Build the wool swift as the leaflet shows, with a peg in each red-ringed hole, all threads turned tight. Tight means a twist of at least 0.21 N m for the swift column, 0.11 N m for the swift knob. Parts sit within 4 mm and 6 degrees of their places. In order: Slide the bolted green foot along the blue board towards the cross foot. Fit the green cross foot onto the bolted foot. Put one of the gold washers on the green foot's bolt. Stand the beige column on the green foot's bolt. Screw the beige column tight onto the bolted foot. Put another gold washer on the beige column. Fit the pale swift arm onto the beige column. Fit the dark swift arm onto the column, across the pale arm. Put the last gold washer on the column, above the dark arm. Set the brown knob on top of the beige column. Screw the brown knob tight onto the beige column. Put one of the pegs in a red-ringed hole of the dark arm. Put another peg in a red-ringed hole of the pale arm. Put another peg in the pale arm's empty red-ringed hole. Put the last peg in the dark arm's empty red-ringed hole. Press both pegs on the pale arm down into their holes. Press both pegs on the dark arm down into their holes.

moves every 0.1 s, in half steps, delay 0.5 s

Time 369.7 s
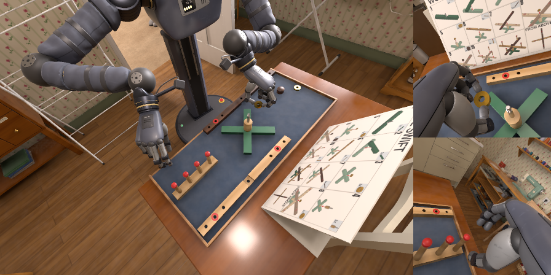C558 R456617311509594467508467406046t515516624i524578625m506577625r490540566l479539560e371571365 L529628357492596475413506549014t517474606i517435608m506456567r490459560l479459554e552619442

L498500498500500502500
L494504494500500504500
L490506492500500506500
L488508492
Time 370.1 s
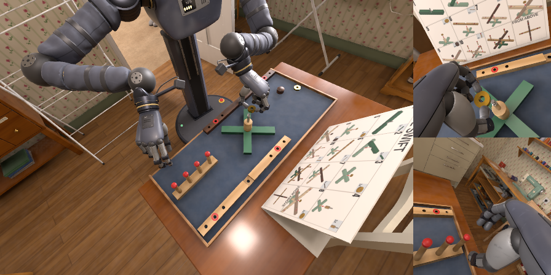C558 R456617311509594467508467406046t515516624i524578625m506577625r490540566l479539560e371571365 L525630356487597480415500553014t517474607i517435608m506456568r490459560l479459554e549619440

L490508492498500504500
L496508496
L500508500
L500510502
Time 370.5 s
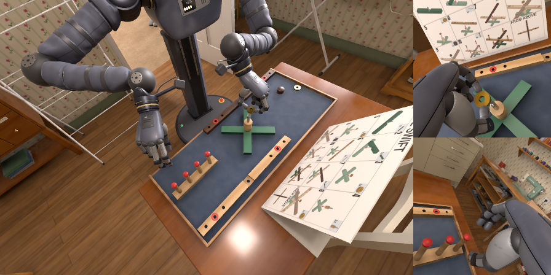C558 R456617311509594467508467406046t515516624i524578625m506577625r490540566l479539560e371571365 L524631355485597480415498553014t517474607i517435608m506456568r490459560l478460555e549619440

L500516500
L500528500
L500536502
L500538502
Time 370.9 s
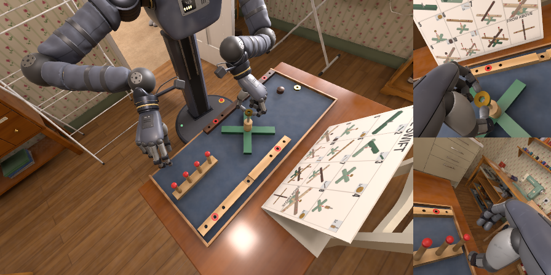C558 R456617311509594467508467406046t515516624i524578625m506577625r490540566l479539560e371571365 L522632354483596479415496553014t517474607i517435608m506456568r490459560l478460555e547620440

L502532500e504504510
L502526500
L500518500
hold
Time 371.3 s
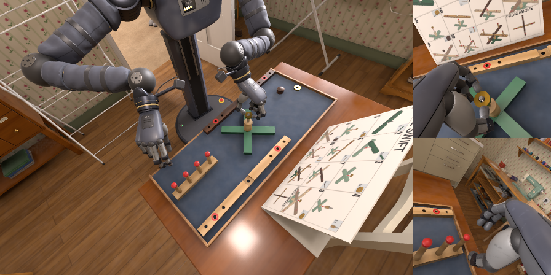C558 R456617311509594467508467406046t515516624i524578625m506577625r490540566l479539560e371571365 L522637354483596479415496553014t517474607i517435608m506456568r490459560l478460555e547621441

hold
hold
Li500501500
L500496500t500500499i500501500
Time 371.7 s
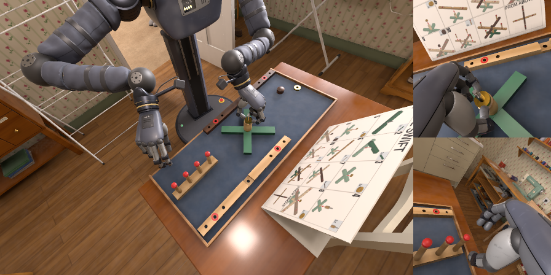C558 R456617311509594467508467406046t515516624i524578625m506577625r490540566l479539560e371571365 L522644354483596479415496553014t517474607i517435608m506456568r490459560l478460555e547622444

L500490500t500502500i500499500
L500484500t500503500i500497499
L500476502t500504501i500496500
L500466502t499503500i499494500m500500502r500500502l500500501
